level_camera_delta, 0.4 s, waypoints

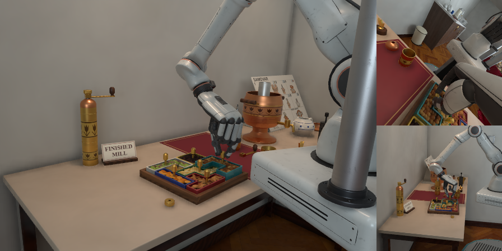R 126 324 940, -3 100 -5, 81 -1 -59, 1, tips 21 51 176, 23 82 178, 9 64 89, -14 61 80, -30 57 74. Camera 407, 1 25 97, 100 -4 0

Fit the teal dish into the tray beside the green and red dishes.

R500512500500500500499t502517495i502484494m500500500r500500499l501500501
